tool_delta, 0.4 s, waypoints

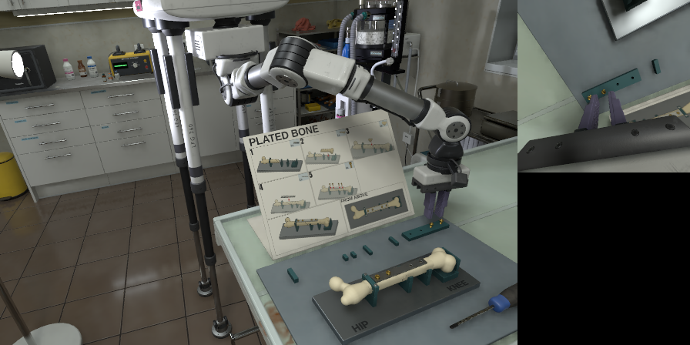R 393 489 702, 0 100 0, -99 0 -15, 18. Base. Camera 552, -3 45 89, 100 7 0

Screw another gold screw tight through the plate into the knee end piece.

R499501527499500500500
